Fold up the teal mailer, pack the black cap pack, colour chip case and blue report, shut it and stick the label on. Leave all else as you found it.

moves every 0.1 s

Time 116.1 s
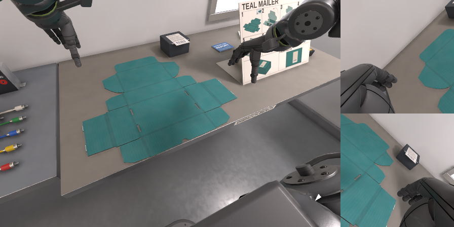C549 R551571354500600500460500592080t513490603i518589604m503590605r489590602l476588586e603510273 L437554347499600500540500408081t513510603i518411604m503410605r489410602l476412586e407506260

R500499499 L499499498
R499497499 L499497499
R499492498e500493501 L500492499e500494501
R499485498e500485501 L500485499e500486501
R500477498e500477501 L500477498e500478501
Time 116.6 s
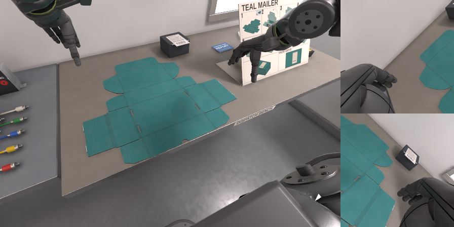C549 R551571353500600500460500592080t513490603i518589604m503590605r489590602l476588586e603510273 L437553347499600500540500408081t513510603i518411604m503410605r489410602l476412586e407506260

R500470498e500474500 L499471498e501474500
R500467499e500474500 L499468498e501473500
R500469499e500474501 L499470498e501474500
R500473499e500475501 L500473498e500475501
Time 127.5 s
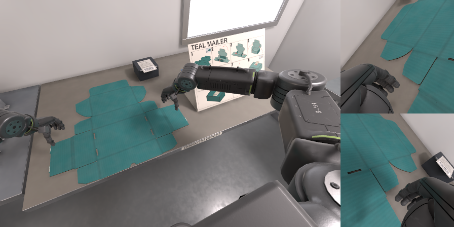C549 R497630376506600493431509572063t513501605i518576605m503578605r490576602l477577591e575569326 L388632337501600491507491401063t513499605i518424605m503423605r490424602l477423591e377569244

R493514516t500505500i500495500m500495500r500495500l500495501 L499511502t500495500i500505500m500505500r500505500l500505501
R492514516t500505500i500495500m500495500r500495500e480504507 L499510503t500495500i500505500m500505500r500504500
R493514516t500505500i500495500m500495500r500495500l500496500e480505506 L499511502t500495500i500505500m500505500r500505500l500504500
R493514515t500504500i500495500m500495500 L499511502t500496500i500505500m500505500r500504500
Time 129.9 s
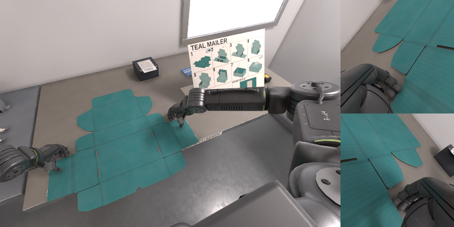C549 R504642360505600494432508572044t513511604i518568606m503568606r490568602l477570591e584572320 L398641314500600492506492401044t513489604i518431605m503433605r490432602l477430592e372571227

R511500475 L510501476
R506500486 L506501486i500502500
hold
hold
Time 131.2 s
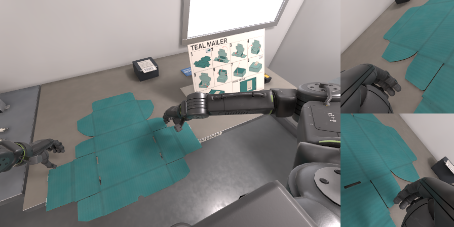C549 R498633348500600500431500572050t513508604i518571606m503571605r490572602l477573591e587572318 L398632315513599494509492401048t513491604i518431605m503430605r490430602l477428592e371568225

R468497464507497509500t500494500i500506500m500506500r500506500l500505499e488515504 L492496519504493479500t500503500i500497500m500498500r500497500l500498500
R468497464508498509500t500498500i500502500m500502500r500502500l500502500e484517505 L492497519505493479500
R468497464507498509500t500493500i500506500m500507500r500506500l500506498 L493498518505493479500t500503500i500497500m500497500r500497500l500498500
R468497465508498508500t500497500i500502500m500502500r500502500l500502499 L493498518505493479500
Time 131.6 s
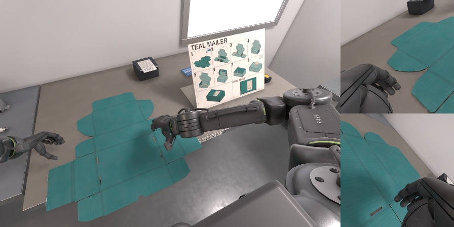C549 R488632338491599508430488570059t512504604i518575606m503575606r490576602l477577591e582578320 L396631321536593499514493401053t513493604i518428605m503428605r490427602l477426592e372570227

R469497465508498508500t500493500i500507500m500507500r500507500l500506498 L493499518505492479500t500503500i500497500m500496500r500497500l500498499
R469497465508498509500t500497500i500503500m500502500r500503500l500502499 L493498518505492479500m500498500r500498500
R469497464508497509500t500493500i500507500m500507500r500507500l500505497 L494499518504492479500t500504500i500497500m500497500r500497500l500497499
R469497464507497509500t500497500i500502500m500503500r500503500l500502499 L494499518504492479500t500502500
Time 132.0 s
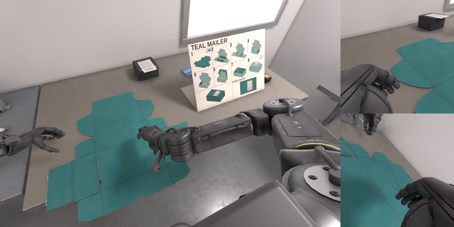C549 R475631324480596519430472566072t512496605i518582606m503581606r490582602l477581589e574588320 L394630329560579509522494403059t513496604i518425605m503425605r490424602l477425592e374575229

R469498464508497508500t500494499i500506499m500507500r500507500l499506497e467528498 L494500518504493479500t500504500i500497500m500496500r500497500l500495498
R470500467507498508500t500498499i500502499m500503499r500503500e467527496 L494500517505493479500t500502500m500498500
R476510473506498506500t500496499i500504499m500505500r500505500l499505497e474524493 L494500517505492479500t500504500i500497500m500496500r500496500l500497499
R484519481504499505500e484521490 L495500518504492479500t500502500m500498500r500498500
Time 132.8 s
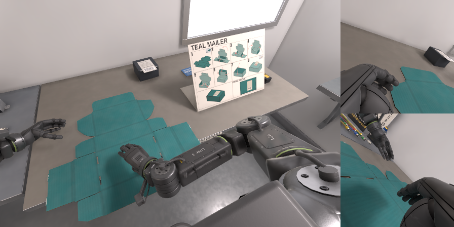C549 R461637311468591528432458560080t512490603i518589604m503590606r489590602l477585587e561601316 L391629343589538527534487407073t513503604i518418605m503418605r490418602l477420590e383590241

R501506500 L496500518504492479500t500503500i500497500m500496500r500497500l499495498
R501506500 L498500518504493481500r500498500l499495498e526517528
R501506500t501499500 L509501518503495487500e524516523
R501506500 L521502518501497493500e519514515
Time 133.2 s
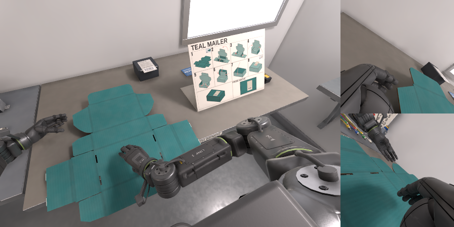C549 R461639311468591527432458560080t512490603i518589604m503590606r489590602l477585587e561602316 L390628349592516535538483409079t513506604i518415605m503415605r489415602l476415588e391596249

L529501518
R501502499 L531500518
R501501499 L532500518
L532500518
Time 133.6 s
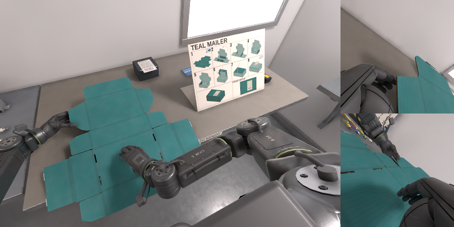C549 R461640311468591527432458560080t512490603i518589604m503590606r489590602l477585587e561602315 L400629356592514537539482409079t513506604i518415605m503415605r489415602l476415587e395599252

L532500519
R501501500500500499500 L530500517
R500502501495500494500 L521500512
R498504503491500489500t501498500
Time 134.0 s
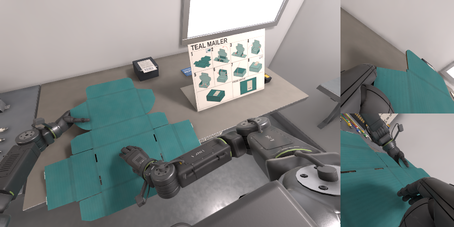C549 R461640311470592526431461560080t513489603i518589604m503590606r489590602l477585587e560602316 L410629362592514537539482409079t513507604i518415605m503415605r489415602l476415587e399600256

R496504503487500485500
R496504503486500483500 L502497498501501501500
R496505502485500483500t499501500e478485515 L506488492502505505500
R497506502485500483500 L511478486503510510500
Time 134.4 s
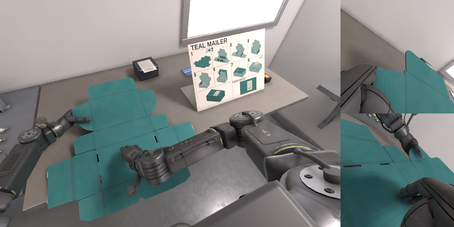C549 R461642312486598513426481565080t514488602i518589604m503590605r489590602l477585587e554598320 L411629362592514536538483409079t513507604i518415605m503415605r489415602l476415587e399600255

R498510502489500488500m501499500 L515472479504513514500i500499500
R499513501493499492500t499502501 L517472476505515515500e475485482
R500513499m503498501 L518475474505516515500
L520478474505517516500i500503500
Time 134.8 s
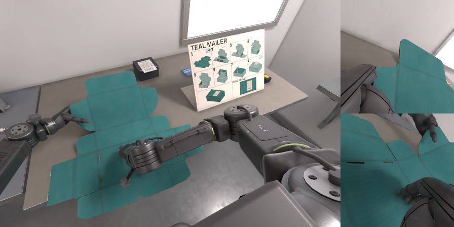C549 R460643313498600502425497566080t513487603i518589604m501591603r489590602l477586587e550595323 L416620354593529522525494403081t513507604i517411604m503415605r489415602l476415587e391596249

Rt499503501m504498503 L522481474505517516500i500504501
Rt499504501 L522484473505516516500i500503501
Rm505498503 L521486472505516515500i501503501
Rm505498504 L521488471506516515500
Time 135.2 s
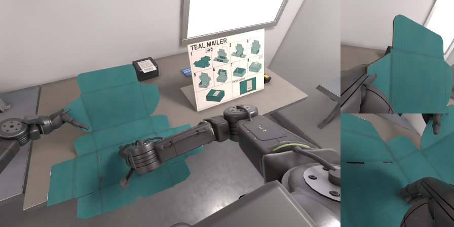C549 R460642313498600502425497566080t513487602i518589604m501590603r489590602l477586587e550595323 L423614344589545507507503400080t513507604i517413605m503415605r489415602l476415587e384591244

Rt499505502m506497504 L522491471508516515500
Rm506497504 L525494471509516514500
Rt499505502 L526498470510516514500i501504501e492494487
Rt499505501m507495503 L525500471510516513500
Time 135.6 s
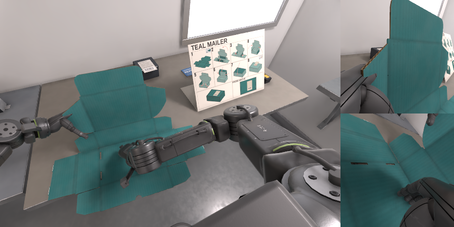C549 R460642314498600503426497567080t513488603i518589604m500593604r489590602l476586587e550595323 L429612334581559499489514402081t513507604i517412604m503415605r489415602l476415587e381589238

Rm508493503 L520501480507512510500i501506502
hold
Rm508491504 Li501508503
Rt500506503m509490504 Li501510503
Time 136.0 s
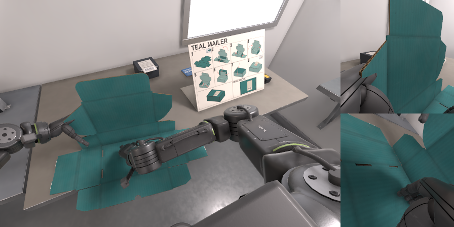C549 R460642314498600503426496567080t512489602i518589604m500594604r489590602l476586587e551595323 L432612328577564498480520404081t513507604i517410604m503415605r489415602l476415587e381589235

Rm509489504 Li501511503
Rt501506502m509488503 L509502500t500499500i501512503
Rt501506502m510487503 L507502502497502503500t500497501i501507502m500501500r500502500l500502501
Rm510486503 L501501512494499500500i501507502m500502501l500501501
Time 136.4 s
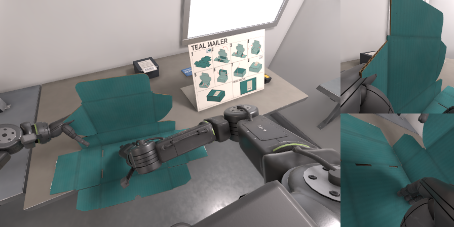C549 R460642314498600503426497567080t512488603i518589604m500594605r489590602l476587586e551595323 L432612328577563498480521404080t513507604i517414605m503415605r489415602l476415587e381589235

Rm510485503 L493500523491495496500i501504501m500504500r500502500l500502501
Rt501508503m510484503 L487502531489491493500t500492502i500507502m500503501r500505500l500504502
Rm509483503 L482505533489489491500t501477502i499512502m500505500r500505500
Rm508482502 L478508534490487490500t501464499i499518501m500508500
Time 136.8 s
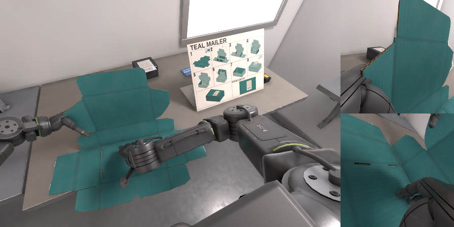C549 R459642313498600503426497567080t514489603i518589604m504595605r489590602l476587586e549595323 L427612337582557498490511401067t513499606i518421607m503419606r490420602l476420590e382589241

Rm506481502 L477512534492487489500t501467497m500508500
Rt499508502m505480502 L476516534494486488500i500509500m500505500
Rt499508502m504480503 L477518534495486488500t501488495i500508499m500510499r500501500l500501501
Rm504480503 L479523532496487488500t500501499i500502499m500507499r500502500l500502501
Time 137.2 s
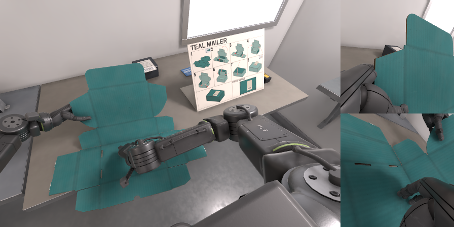C549 R460642313498600502426497567080t513488603i518589604m506593604r489590602l476587586e549595323 L421616347589546504503503400025t514468604i517435607m503426605r490421602l476420590e388592249

Rm504479503 L481527530497488489500t499509501i500503499m500510500r500512500l500510502
Rt499509503m503479503 L482531528497489490500t499522503i501495499m500502501r500510500
R501511496t499510503m503478503 L481531523497490491500t499516502i501499500m500504501r500513500l500512501
R501502496 L474525504498492494500t499515500i501494499m500497500r500501500l500501500
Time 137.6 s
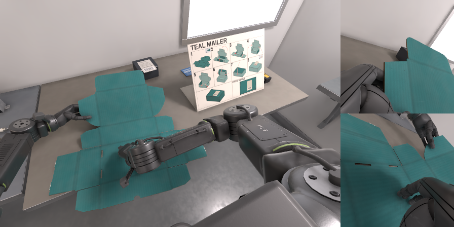C549 R460642313498600502425497567080t513488603i518589604m506593604r489590602l476587586e549595323 L414625359593533515517497402034t513481605i518436606m503435606r490432602l476431592e398595260

R501492498497497498500m502477503 L465519483t500504500i500500499m500501500r500503500l500502500
R500487503498491498500t499509502 L457514467t500503500i500498500m500498500r500499500l501499500e485500483
R499485510499485499500t499502500 L456511461499499500500t500499500m500501500r500502500l501501500
R498487515499481500500t500494499m499507500 L462506463496501503500t500494499i500503500m500502499l500502500
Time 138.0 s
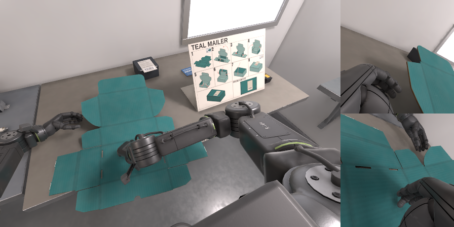C549 R460639314500600501420500560069t512498605i519589604m508571607r489590602l476587586e551592324 L401631351593531519522495402040t513487605i518434606m503434605r490434602l477432592e396595256

R499492518499480500500t500492498m498514499 L470501469491503506500t500497500i500503500m500503500r500502500l500500499
R498496518500480500500m498515499 L482496478487504510500t500495500m500502500r500502500l500503500
R498498518500479500500t500496499m498511498 L491492487484505512500t501489498i500506499m500504499r500503500l500503500
R498498518500479501500m497506499 L497489492482505514500t500499500i500502500m500501500
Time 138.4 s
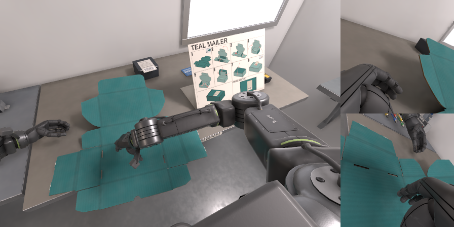C549 R459637320500600500408500538080t512490603i518589604m506586606r489590602l476587586e554585327 L392632343590542511519484403030t513480604i518438605m503437605r490437602l477435592e389591251

R498497519500480501500e502479508 L500488495481505514500t500494499i500505499m500503500r500502500l500502500
R498497518500480501500 L502487496481505514500t499505501i500499500m500501500
R498497517500481501500 L503488497482506514500t500503501i500501500m500502500r500502500l500502500
R499498512500487501500 L503488497482506514500
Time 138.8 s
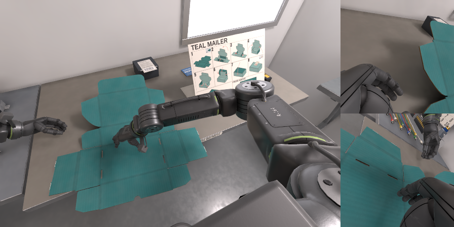C549 R458636327500600500401500515080t512489603i518589604m503589606r489590602l476587586e555578330 L392628341582557494517466408027t513480604i518440605m503440605r490439602l477437592e385583252

L503488497483505514500
R501500501500498500500 L503491497488503510500
L502495498
L502498499498501502500
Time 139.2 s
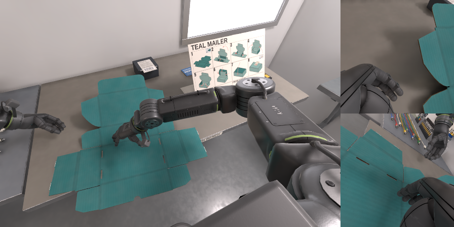C549 R458636328499600500400499509080t512489603i518589604m503589606r489590602l476587586e554577330 L392626339574565481519454413028t513481605i518441605m503440605r490440602l477438592e385577255

L501499499
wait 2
R501499499
L502500499
R502499499
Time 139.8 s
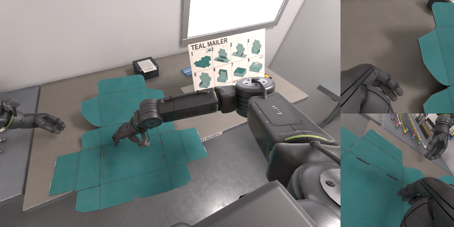C549 R458636328499600500400499509080t512489603i518589604m503589606r489590602l476587586e554577330 L392626340573565481518454413028t513481605i518441605m503440605r490440602l477438592e385577256

L503500499
L502499499
hold
hold
B496500500
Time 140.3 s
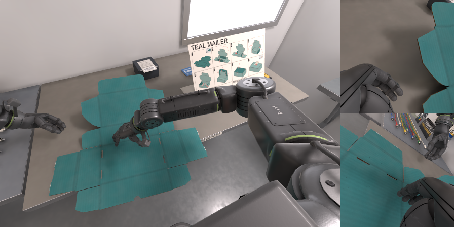C549 R458636328499600500400499509080t512489603i518589604m503589606r489590602l476587586e555577330 L392626340573565481518454413028t513481605i518441605m503440605r490440602l477438592e385577256

B484501500
B471501500
B465501500
B472501500
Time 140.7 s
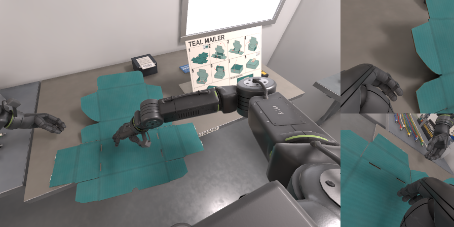C549 R458636328499600500400499509080t512489603i518589604m503589606r489590602l476587586e556577329 L393626339573565480518454413028t513481605i518441605m503440605r490440602l477438592e385577254

R501500500
L499504505499500499500
hold
hold
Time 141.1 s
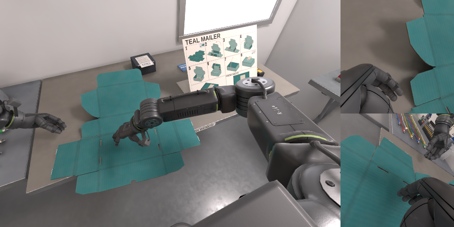C549 R458636329499600499400500509080t512489603i518589604m503589606r489590602l476587586e555577329 L392626340574565480518453414028t513481605i518441605m503440605r490440602l477438592e386577256

hold
hold
hold
hold
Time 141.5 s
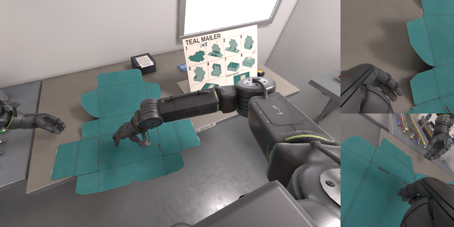C549 R458636329499600500400499509080t512489603i518589604m503589606r489590602l476587586e555577331 L392626340573565481518454413028t513481605i518441605m503440605r490440602l477438592e385577257

hold
hold
hold
hold
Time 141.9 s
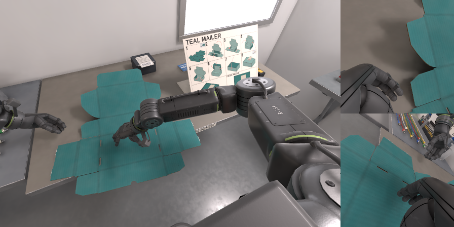C549 R458636328499600500400499509080t512489603i518589604m503589606r489590602l476587586e555577330 L393626339574565480518453413028t513481605i518441605m503440605r490440602l477438592e386577256

L505499495503504506500t500501500i500498500m500499500r500499500l500499500
L509499492505508512500t500502500i500497500m500497500r500498500l500498500
L512499489507511517500
L513499487508512518500t500502500i500498500r500497500l500497500
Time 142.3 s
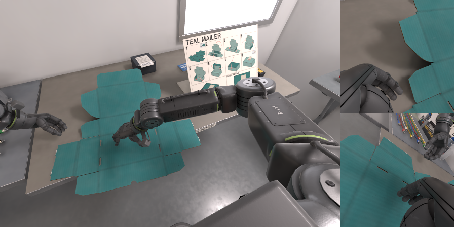C549 R458636328499600500400499509080t512489603i518589604m503589606r489590602l476587586e555577330 L394626337564574479516459410032t513483605i518438605m503438605r490438602l477437592e383576252

L513499487509512518500t500502500m500499500
L513499487508512517500t500503500i500498500m500498500r500497500l500497500
L513499487508512517500t500502500
L513500487508512517500t500502500i500498500m500498500
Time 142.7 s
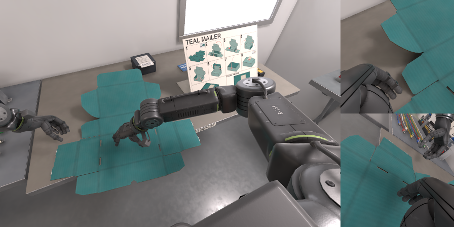C549 R458636329499600500400499509080t512489603i518589604m503589606r489590602l476587586e555577330 L397627334546586479511471405035t513485605i518437605m503437605r490436602l477434592e379575245

L514500487508512518500t500502500i500498500m500498500r500499500l500499500
L514501487508512518500t500502500i500498500m500498500r500498500l500498500
L514502486508512518500t500502500i500498500m500498500
R501500500500501500500 L515505484507512517500t500502500i500498500m500498500r500498500l500498500
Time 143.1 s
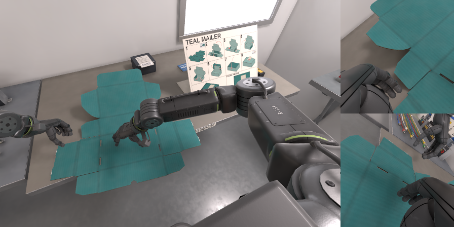C549 R458636329499600500400499509080t512489603i518589604m503589606r489590602l476587586e555577330 L402628329520597484501483401040t512487605i518434605m503434605r490434602l477432592e376573240

R502504506500505500500 L517511482507512517500t500502500r500498500
R503508512500509500500 L520517479506511515500
R504511516501512500500 L521524478505508510500e499506490
R504512515501512500500 L520528479503504505500
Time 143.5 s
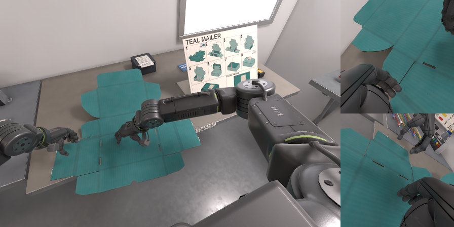C549 R459638332499600500401500517080t512489603i518589604m503589606r489590602l476587586e555579330 L407633323501600491491491401043t512489605i518433605m503433605r489432602l477431592e375575235

R503512511 L513527485
R501512505 L507522491
R499507501500499501500 L503513493500498500500
R498504499500497500500m500501500 L501506492500496500500
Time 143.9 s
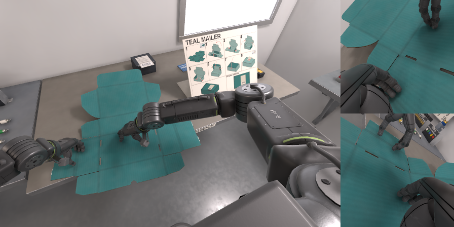C549 R459642335499600501403499523080t512489603i518589604m503588605r489590602l476587586e555581329 L410641319499600492490492401043t512489605i518433605m503433605r489432602l477431592e375578234

R498503498500495500500m500502500 L501502490499495500500
R497503498500495499500 L500502490499495500500
R496503498500494499500m501503500 L500502490499495500500
R496503498500494499500m502503500 L500502489499495500500
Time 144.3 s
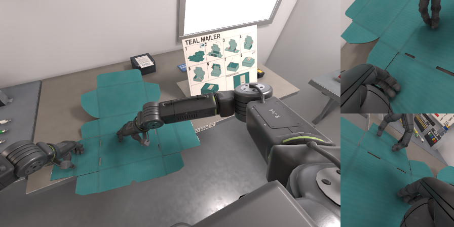C549 R458642335498600501402498519080t512489603i518589604m502588605r489590602l476587586e554581329 L410641317500600492495492400045t512489605i518430605m503432605r489432602l477431592e374578231

R496502498499494499500t500501500m502504500 L500502488499494500500i500504501
R497502497499494499500m502504500 L500502488499494500500
R497502497499494498500 L500502489499494500500i499506501
R497502498500494499500 L500502489499495500500i499507500
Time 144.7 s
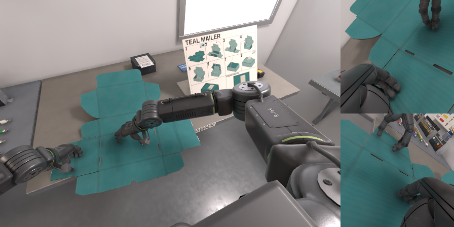C549 R457642335498600500401498512080t512489603i518589604m504592605r489590602l476587586e552580330 L411641313501600493503493400046t512489605i518429606m503433605r489432602l477431592e374578229

Li499507499
R499500498t500501501m501500501 L500501495498498500500t500498499i500500499l500499500
R500491495500501500500t500502501m501500501 L500491498t500501500i500502500
R502481492501504502500 L498480501499499498500t500502500i501500500m500498500r500498500l500498500
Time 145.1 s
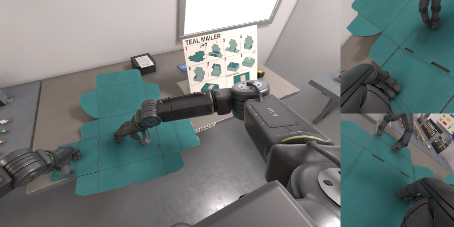C549 R456642335498600501400498509080t513489603i518589604m503591605r489590602l476587586e552579330 L411641311501600492506492400043t512488604i517431605m503433605r489432602l477430592e374578227

R505479486503510505500t500501500m500498500 L494476507501497492500
R508484479504514509500 L491479512503496486500t500503500i500498500m500497500r500497500l500498500
R509492475504517511500t500499500m499499500 L489486516504494481500i500497500l500498500
R508495474505518513500 L487491518504494479500t500502500m500498500
